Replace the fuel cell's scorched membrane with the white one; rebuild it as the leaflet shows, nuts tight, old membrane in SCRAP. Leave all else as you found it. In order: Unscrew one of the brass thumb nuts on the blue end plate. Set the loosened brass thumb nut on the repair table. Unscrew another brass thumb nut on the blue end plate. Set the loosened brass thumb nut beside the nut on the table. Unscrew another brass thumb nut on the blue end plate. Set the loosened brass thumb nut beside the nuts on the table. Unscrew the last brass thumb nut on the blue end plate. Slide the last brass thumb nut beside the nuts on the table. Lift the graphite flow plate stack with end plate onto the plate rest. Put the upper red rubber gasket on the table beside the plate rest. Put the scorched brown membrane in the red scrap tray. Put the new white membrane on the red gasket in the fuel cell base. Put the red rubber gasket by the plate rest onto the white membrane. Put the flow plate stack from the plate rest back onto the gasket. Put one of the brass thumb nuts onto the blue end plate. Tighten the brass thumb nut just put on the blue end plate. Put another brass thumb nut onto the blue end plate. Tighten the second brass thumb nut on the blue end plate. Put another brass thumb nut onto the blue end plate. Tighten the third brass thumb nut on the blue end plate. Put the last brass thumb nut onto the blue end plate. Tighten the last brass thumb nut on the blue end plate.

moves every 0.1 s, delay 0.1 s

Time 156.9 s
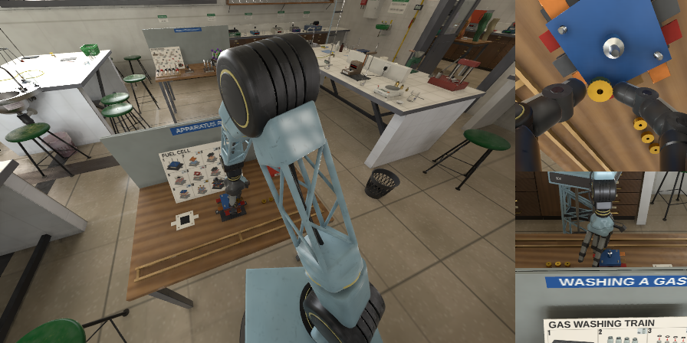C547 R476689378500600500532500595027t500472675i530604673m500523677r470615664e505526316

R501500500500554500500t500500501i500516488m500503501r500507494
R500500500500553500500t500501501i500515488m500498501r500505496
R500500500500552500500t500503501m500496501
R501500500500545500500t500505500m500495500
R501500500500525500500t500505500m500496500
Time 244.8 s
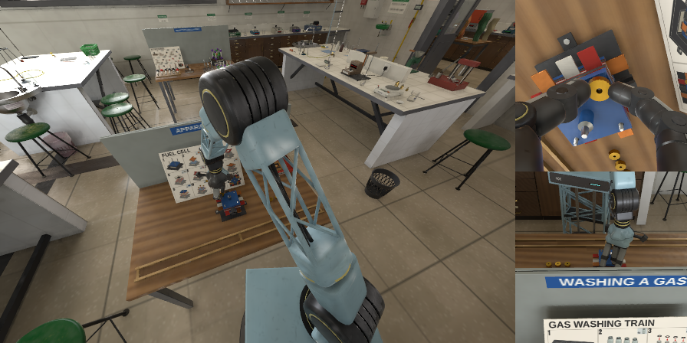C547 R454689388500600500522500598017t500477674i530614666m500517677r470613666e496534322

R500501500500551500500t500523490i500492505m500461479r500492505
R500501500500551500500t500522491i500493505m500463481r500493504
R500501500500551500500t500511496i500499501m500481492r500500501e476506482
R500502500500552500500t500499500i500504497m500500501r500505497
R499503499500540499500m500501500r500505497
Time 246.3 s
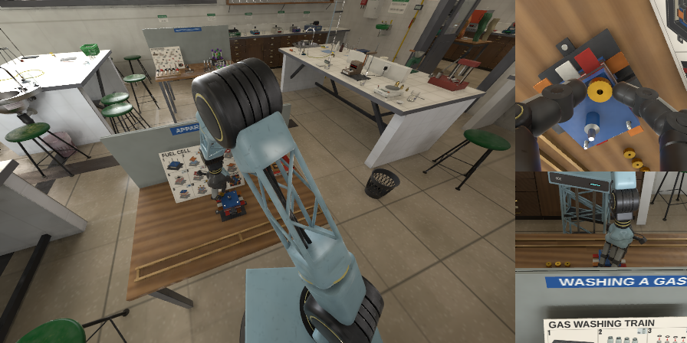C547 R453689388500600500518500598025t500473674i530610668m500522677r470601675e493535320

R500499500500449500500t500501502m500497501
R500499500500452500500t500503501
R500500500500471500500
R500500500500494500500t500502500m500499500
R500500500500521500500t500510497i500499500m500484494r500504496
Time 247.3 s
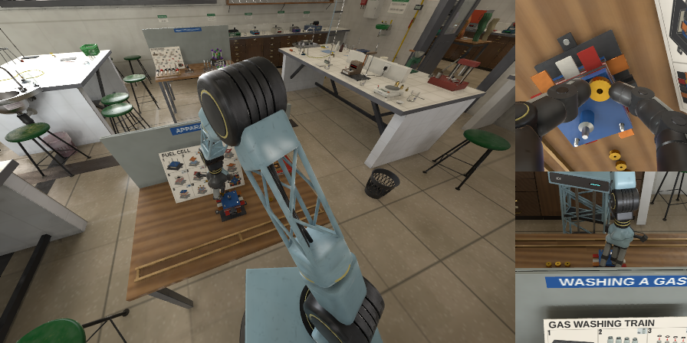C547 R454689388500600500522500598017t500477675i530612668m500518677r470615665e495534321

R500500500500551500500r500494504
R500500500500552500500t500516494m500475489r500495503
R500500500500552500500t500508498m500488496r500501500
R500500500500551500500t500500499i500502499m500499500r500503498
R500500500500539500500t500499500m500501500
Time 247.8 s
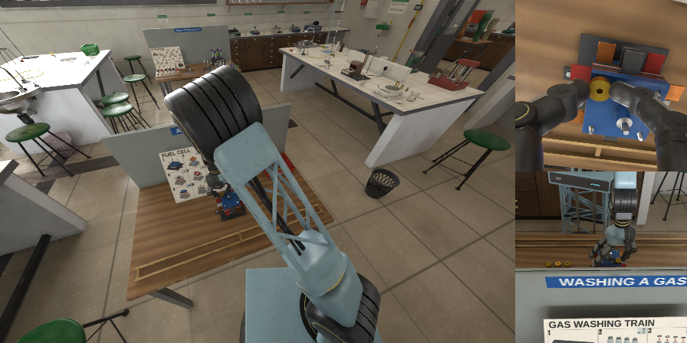C547 R454689388500600500593500537018t500477675i530609670m500518678r470608670e485536314

R500500500500519500500
R500500500500493500500t500499500m500500499r500505497
R500500500501468500500t500498500m500500499r500505496
R500500500501453500500t500496500m500502500
R500500500500448500500m500502500r500504497
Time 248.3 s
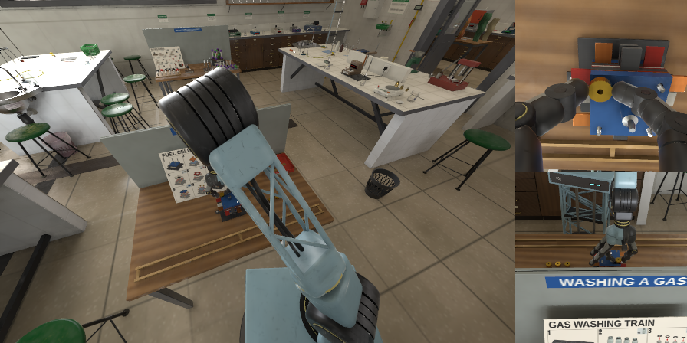C547 R454689388500600501591500541024t500475675i530611668m500522678r470608670e484537313

R500500500500448500500r500506496
R500500500500449500500t500499500i500502498m500502500r500509494
R500499500500449500500t500501500i500508494m500503500r500507495e516497513
R500499500500449500500t500500501i500509493r500510492
R500499500500449500500i500512490m500498501r500512490
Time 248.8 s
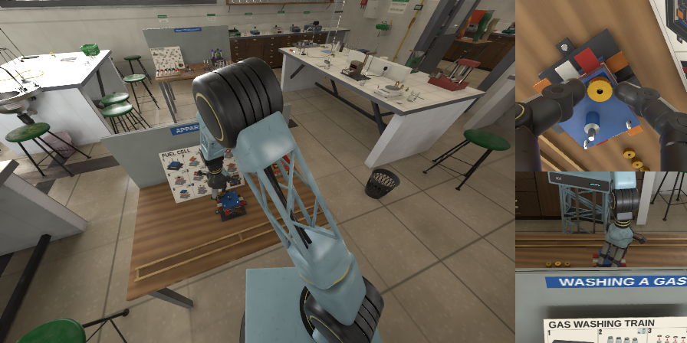C547 R453689388500600500518500598029t500472675i530615665m500525678r470613667e493535320

R500500500500449500500t500504500m500496500
R500500500500452500500t500505500
R500500500500471500500t500505500m500496500
R500499500500494500500t500503499m500495498
R500500500500521500500t500514495i500501499m500477491r500499500
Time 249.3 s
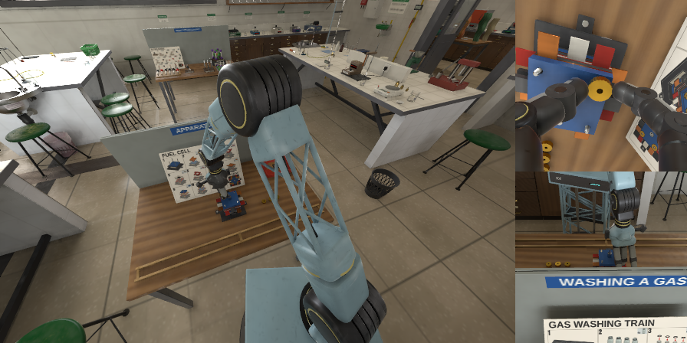C547 R453689388500600500447500584023t500475676i530621660m500521678r470623659e502534327

R500500500500542500500t500525488i500497502m500462480r500495504
R500500500499551500500t500526488i500493505m500462480r500492507
R501499500500552500500t500524489i500492506m500465482r500493505
R501499500500551500500t500522491i500495503m500466483r500495504
R501500500500551500500i500499501r500495503
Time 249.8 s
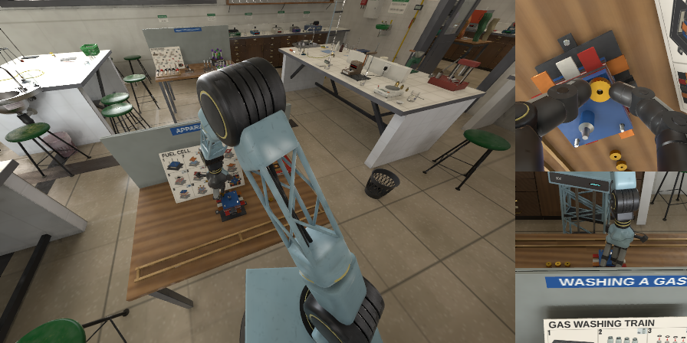C547 R453689388500600500523500597017t500478674i530609669m500518677r470613667e495534321

R501500500500551500500i500501500r500493504
R501500499500551500500t500520492i500503498m500468484r500495503
R501500499500551500500t500510497i500499500m500484494r500501500
R501501500500551500500t500499500i500498501m500499500r500505497
R500501500500539500500i500497502m500501500
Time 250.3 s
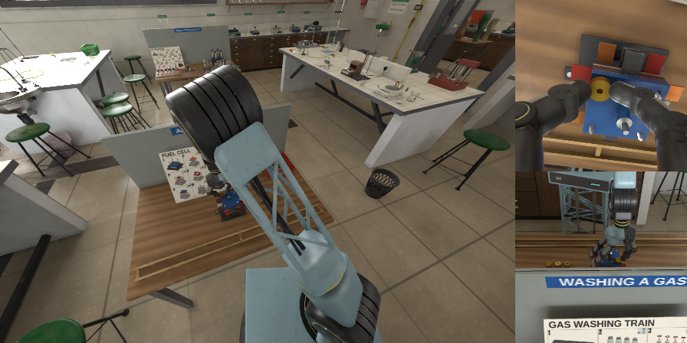C547 R454689388499600500589501546017t500478674i530608670m500518677r470607670e485536314

R500501500500518499500t500499500i500500501
R500501500501492499500t500499500m500500499
R500500500501468500500t500498500m500501500
R500500500500453500500t500497500m500502500
R500500500500448500500t500497500
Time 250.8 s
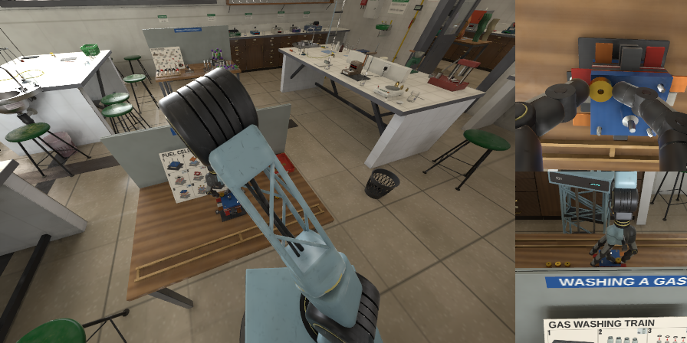C547 R454689388500600500591500542023t500475675i530606672m500522678r470611668e483537313

R500500500500448500500
R500499500500449500500i500505497m500501500r500502499
R500499500500449500500i500512492m500502500r500508494
R500499499500449500500t500499500i500509493m500503500r500510492
R500499500500449500500t500500501i500515487m500499500r500510491
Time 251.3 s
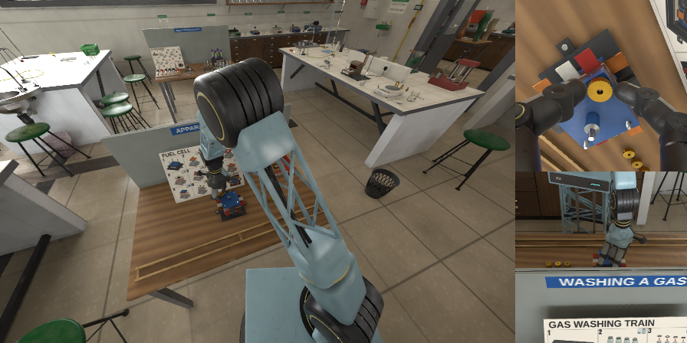C547 R453689388500600500517500599027t500473675i530612668m500524678r470616665e494534321

R500500500500449500500t500503501m500496500e516499512
R500500500500453500500t500503501
R500500500500470500500t500504500m500496500
Rt500501500m500499500
R500500500t500513495i500504496m500481492r500504497
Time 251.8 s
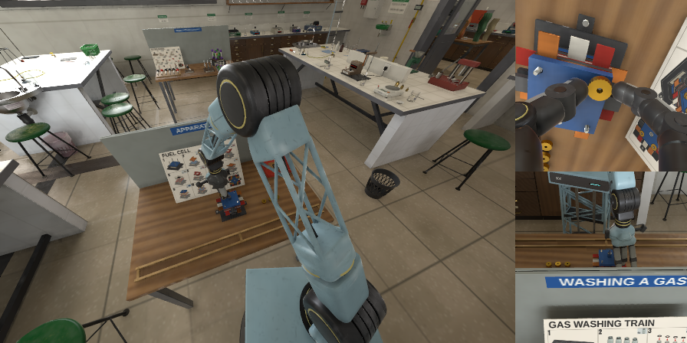C547 R453689388500600500445500584023t500474676i530619662m500521678r470619662e502534327

Rt500525489i500501500m500463481r500500499
R500500500500504500500t500531485i500496503m500457475r500496503
R501500500500522500500t500529487i500494504m500460477r500492506
R501500500500541500500i500492506m500461478r500492506
R501500500500550501500t500527488i500492505m500462479r500492505
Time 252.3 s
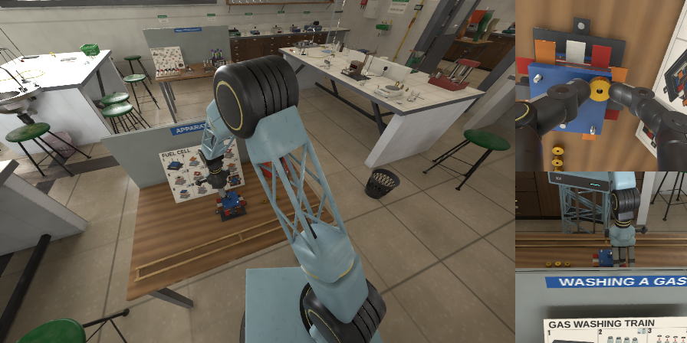C547 R453689388500600500457500590017t500477675i530615665m500518676r470617664e500534326

R500501500500552501500t500524490i500492505m500464482r500492505
R501505498499552500500t500512495i500493504m500475487r500492505
R500505498499552499500t500508497i500492505m500481491r500492505
R500506498499552500500t500503499i500492505m500489495r500492505
R499506498500552500500t500500501m500494498r500492504
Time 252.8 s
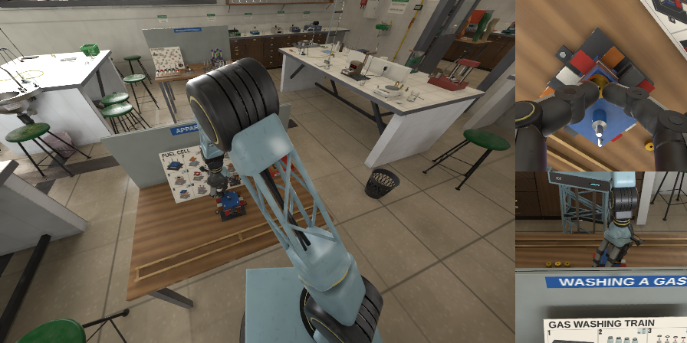C547 R454688389500600500557500582002t500486672i530603673m500511674r470603672e492534318

R499506498500552499500t500498501i500499500m500496499r500498501
R498506498499551499500t500493502i500511493m500504501r500512493
R498506499500540500500t500488503i500522485m500512503r500521486
R498506500500519500500t500486504i500518488m500514504r500521486
R499505500500493500500t500483505i500515489m500516505r500514489
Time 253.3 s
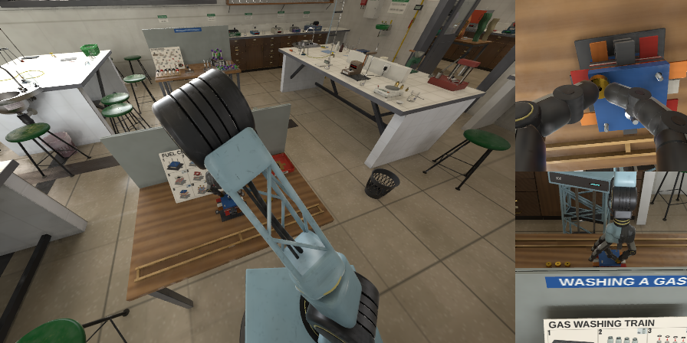C547 R454688388499600501599501513008t500484672i530613666m500515675r470612667e482537311

R500504500500468499500t500486504i500509493m500512503r500509493
R501500499500453500500t500494502m500504501
R500499499500448500500t500499500m500499500r500505496
R500500500500448500500t500503499m500497499r500503497
R499500500500449500500
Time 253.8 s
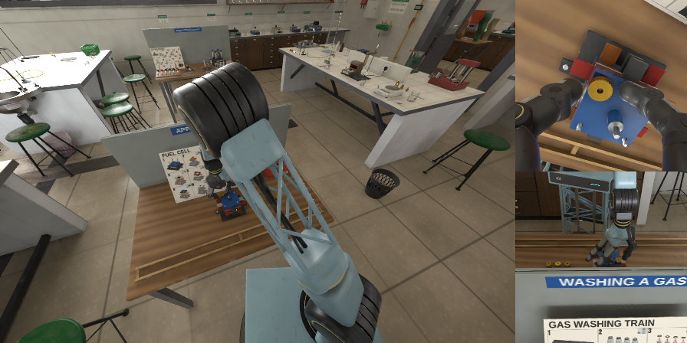C547 R454689388500600500575500566036t500469677i530624658m500529679r470624658e488536316

R500499500500449500500
R500499500500449500500
R500499500500449500500t500502500m500498500
R500500500500449500500t500505500m500495500
R500500500500453500500
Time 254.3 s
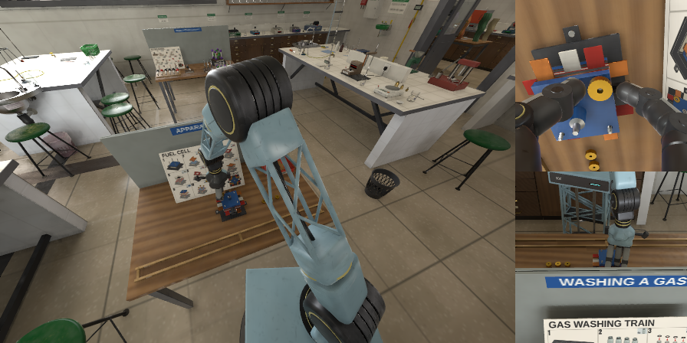C547 R453689388500600500479500598030t500472676i530624658m500526678r470625657e498534324

R500500500500471501500t500505500m500495500
R500500500500494501500t500504499m500495499r500499501
R500500500500521500500t500514495i500498502m500480492r500494505e490501492
R500500500499542500500t500524489i500494505m500465482r500493506
R500500500499551500500t500525488i500491508m500464481r500493506
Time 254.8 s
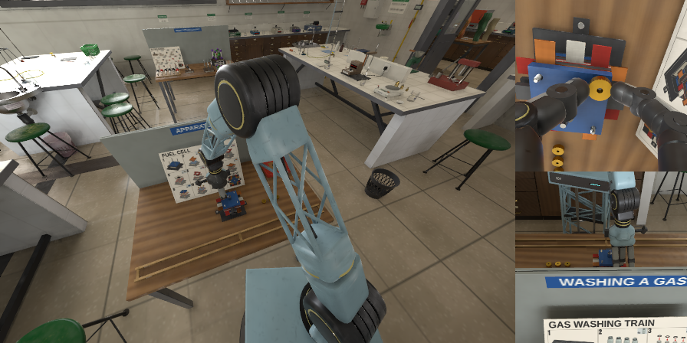C547 R453689388500600500465500594019t500477675i530623659m500519677r470622659e501534326

R501500500500552500500t500524490i500491507m500466483r500492506
R501501500500551500500t500522491i500492506m500468484r500492506
R501505498500551500500t500513495i500494504m500477489r500492506
R500505498500551500500t500509496i500497502m500481491r500492505
R500505498499552500500t500506498i500501499m500486494r500492505
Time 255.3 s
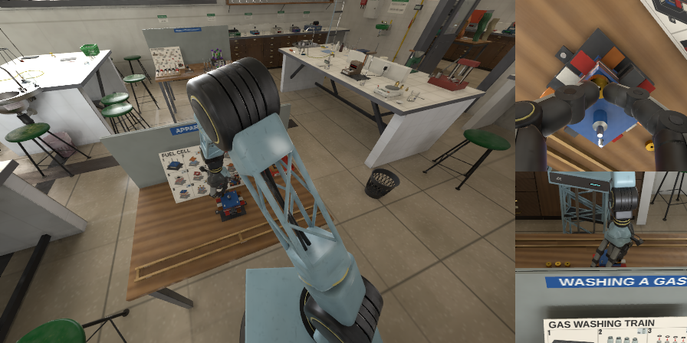C547 R454688388499600501557500582002t500486672i530607671m500512674r470611668e492534318

R499505498499552500500t500504499m500489496r500497502
R499505499500551499500t500496502i500506496m500499500r500508495
R498505499500539499500t500488503i500514490m500511503r500516489
R498505500500519500500t500486504i500520484m500514504r500517487e487506494
R499505500500493500500t500483504i500515487m500516504r500510491
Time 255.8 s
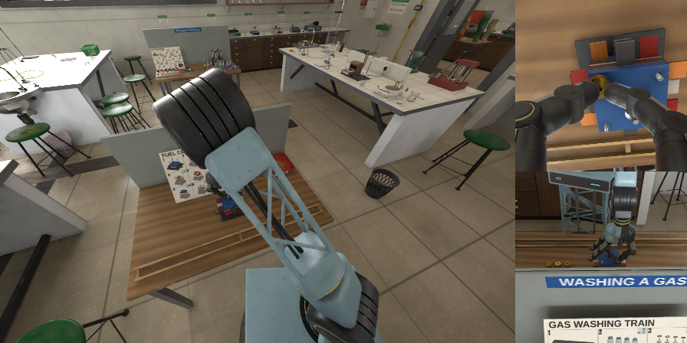C547 R454688388500600501599500513006t500485672i530612667m500514675r470617664e482537311

R500505499500467499500t500487503i500509492m500516504r500505495
R500503500500452499500t500495501i500505496m500509502
R501499500500448500500t500499500m500501500
R500499500500448500500t500501500i500505496m500497500
R500500500500449500500
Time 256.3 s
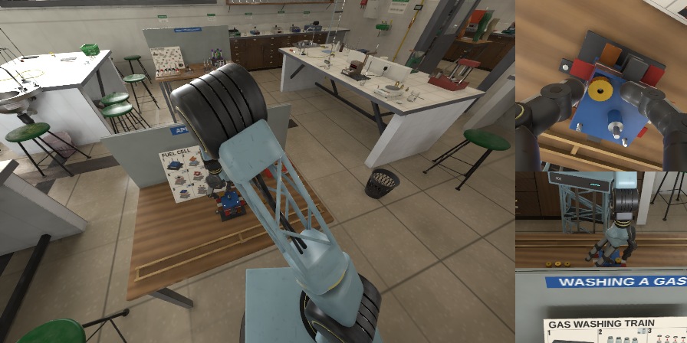C547 R454689388500600500568500573036t500470676i530623659m500529679r470624657e487536315

R500500500500449500500t500501500
R500499500500449500500t500501500
R500499500500449500500t500502500m500497500
R500500500500449500500t500505500m500494500
R500500500500453500500t500505500
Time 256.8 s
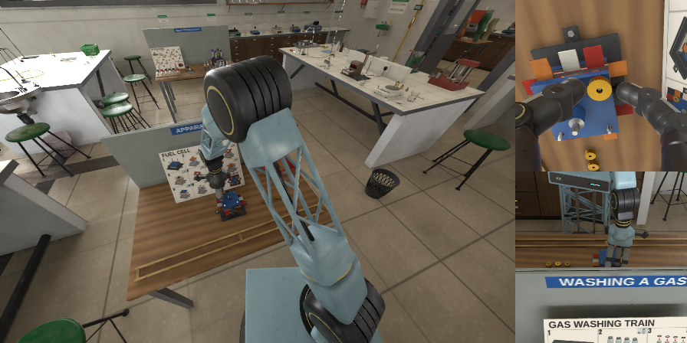C547 R453689388500600501479499598030t500472676i530623659m500525678r470624657e497534323

R500500500500471500500t500505500m500495500
R500500500499494500500t500503499i500501499m500495498r500500501
R500500500499521501500t500511496i500498501m500483493r500496503
R500500500500542501500t500518493i500495504m500472487r500493506
R500500499500551500500t500519492i500492506m500472487r500493506
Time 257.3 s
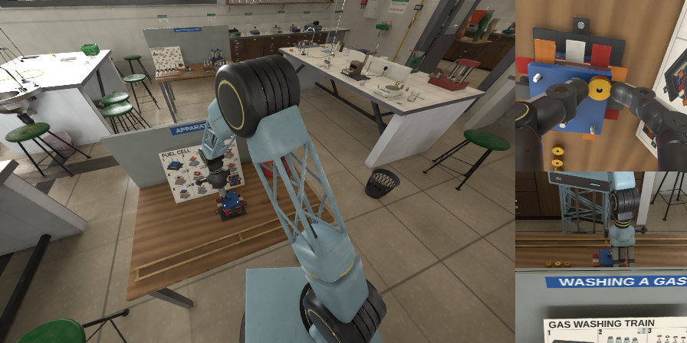C547 R453689388500600500465500594019t500476676i530620661m500519677r470622659e501534326

R500500499500552500500t500519492i500493505m500473487r500492506
R500501500500552500500t500519493i500495503m500471487r500492506
R501501500500552500500i500499501r500492506
R501502500500551500500t500515495m500476490r500492505
R500505498499551500500t500508497i500505496m500484493r500492505
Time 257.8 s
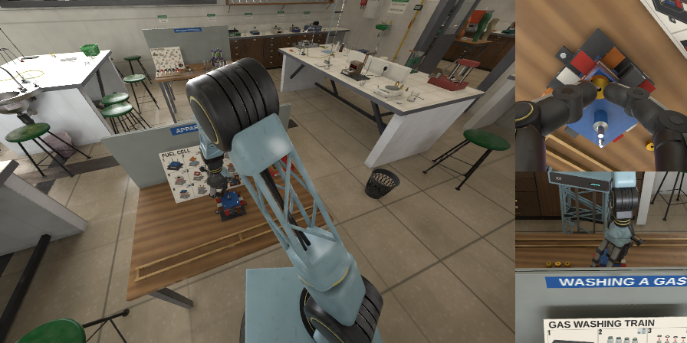C547 R454688389500600501557500582003t500486672i530606672m500512675r470611667e492534318

R499505498499551500500t500504499i500505497m500488495r500497502e475508484
R499505498500552500500t500496501i500510493m500499499r500508495e474509483
R498505499500540499500t500489503m500511502r500516489
R498505499500519499500t500486504i500516487m500514503r500515488
R499505500500492500500t500483505m500515504r500511491
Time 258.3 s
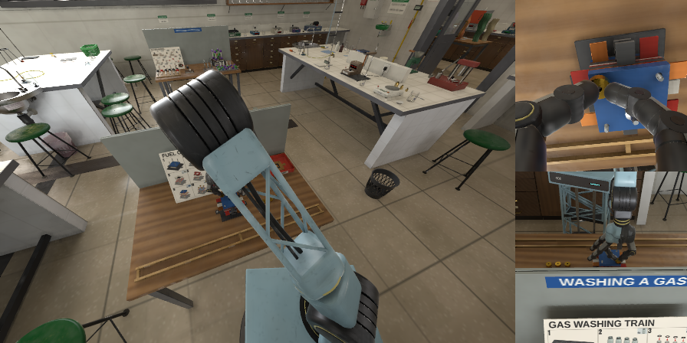C547 R454688388500600500599500513006t500485672i530614666m500515675r470617664e481537311

R499505499500468500500t500481505m500511502
R500504500500453499500t500484504i500505496m500503501
R500499500500448500500t500496501i500505496r500504496
R500498500500448500500t500502500m500498500
R500500500500449500500t500505499i500501499
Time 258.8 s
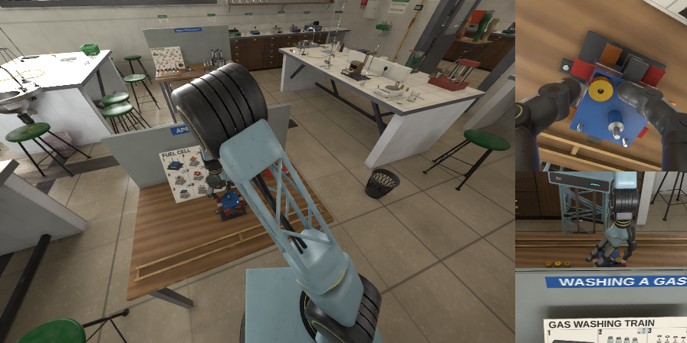C547 R454689388500600500568500573037t500467677i530624658m500527679r470622659e487536316

R500500499500449500500i500501499r500504496
R500499500500449500500r500503497
R500499500500449500500t500503500m500497500
R500500500500449500500t500506500m500494500
R500500500500453500500
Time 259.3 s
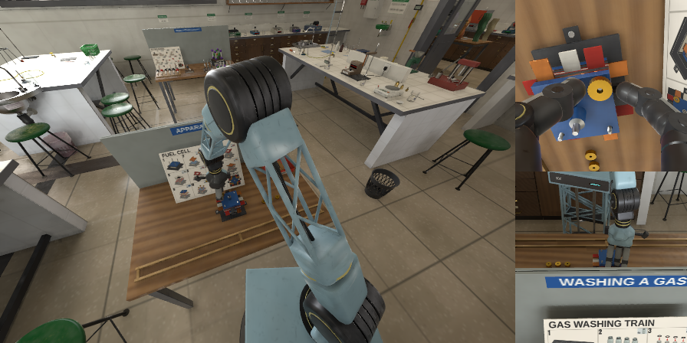C547 R453689388500600500488500599031t500472676i530623658m500526678r470621660e497534323

R500500500500470500500t500502499m500498499
Rt500509497i500499500m500487495r500502498
Rt500516494i500496504m500478491r500498501
Rt500522491i500492506m500469485r500495504
R501500501500504500500t500518493i500491507m500475489r500492506
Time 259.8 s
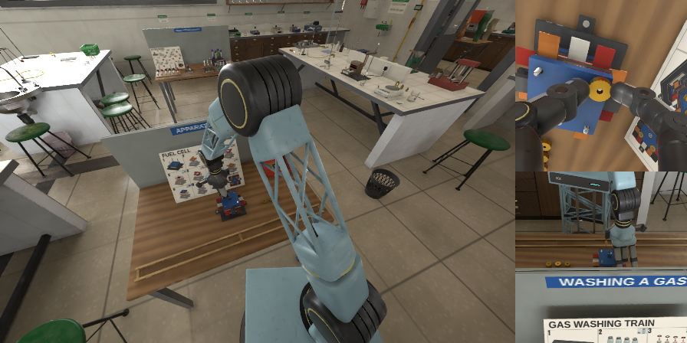C547 R453689388500600500445500584020t500476676i530620661m500519677r470619662e502534327

R501500501500522500500t500512496i500492506m500483494r500493505
R501500501500541500500t500514495i500492505m500480492
R501500500500550500500t500517494i500493505m500477490
R501500500500552501500t500519492i500494504m500473487
R501500500500552501500t500521491i500494503m500470486
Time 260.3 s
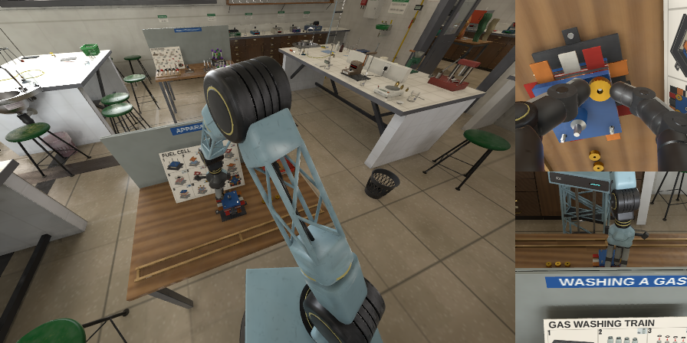C547 R453689388500600500492500600019t500477675i530608670m500519677r470606672e497534323

R501500500500552500500t500520492i500499500m500471487
R501500500500552500500i500499500
R501500500500551500500t500518493i500496502m500473488
R501500499499551500500t500509497i500497502m500487495r500501499e477507483
R501500499499551500500t500499500i500499500m500500501r500501500
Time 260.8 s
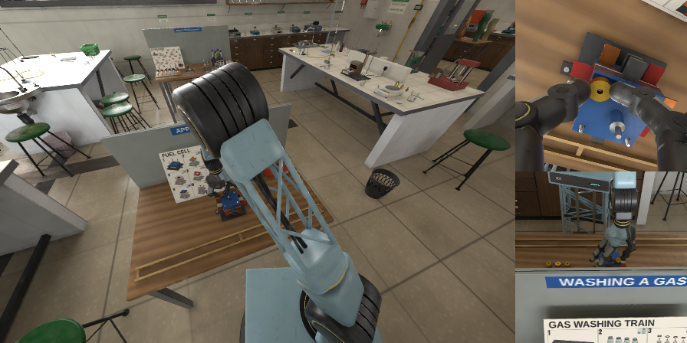C547 R454689388499600500584500555018t500477675i530602673m500519677r470605672e487536316

R501500499500540500500m500501500
Rr500502499
R500501500500492499500t500499500m500500499
R500501500500468499500t500499500i500502499m500501500r500501500
R500500500501453500500t500497500m500503500r500501499
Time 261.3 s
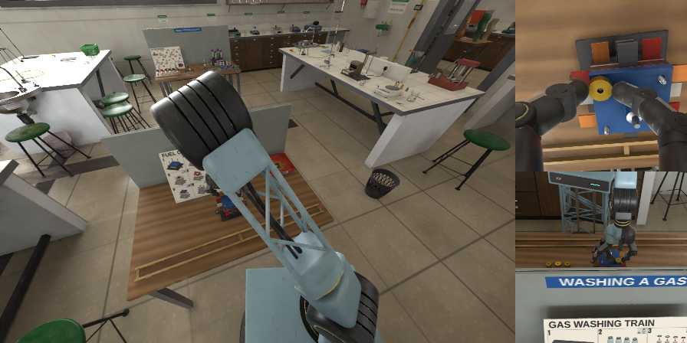C547 R454689388500600500597500525023t500475676i530602672m500522677r470606672e481537311

R500499500501448500500
R500499500500448500500i500506497r500506496
R499500500500449500500i500512492m500502500r500512492
R500500500500449500500i500515490r500517488
R500499500500449500500i500514490r500511492
